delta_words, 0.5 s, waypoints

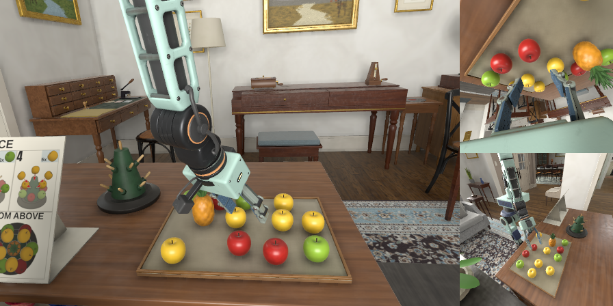R 18 319 541, 33 80 50, -84 0 55, 70. Base. Camera 417, -2 33 94, 100 5 0

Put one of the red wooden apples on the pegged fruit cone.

R left 21 down 59 near 29 tipaway 0
